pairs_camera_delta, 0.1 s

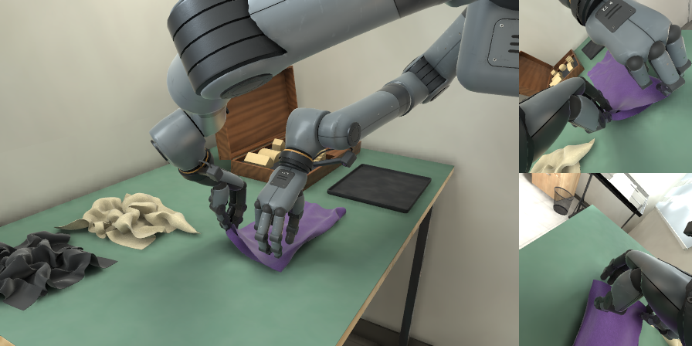R 41 128 821, -3 94 35, -59 27 -76, 36, tips 16 20 124, 26 73 125, 6 73 125, -13 40 67. L -62 99 878, -1 94 35, -64 26 -72, 0, tips 18 -44 121, 24 -58 125, 6 -46 121, -14 -43 56. Base. Camera 1224, 4 -94 -34

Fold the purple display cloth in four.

R: position x=+2 y=+6 z=+0 rotation rx=-0.2 ry=-2.3 rz=-0.3 grip=+1 thumb thumb_x=+0 thumb_y=+0 thumb_z=+0 index index_x=+0 index_y=+1 index_z=+0 middle middle_x=+0 middle_y=+0 middle_z=+0 ring ring_x=+0 ring_y=+0 ring_z=+1 | L: position x=+0 y=+0 z=+0 thumb thumb_x=+3 thumb_y=-20 thumb_z=-10 index index_x=-1 index_y=+17 index_z=-7 middle middle_x=+0 middle_y=+4 middle_z=-2 ring ring_x=+0 ring_y=+1 ring_z=+0 | base forward=+0 left=+0 turn_left=+0.0
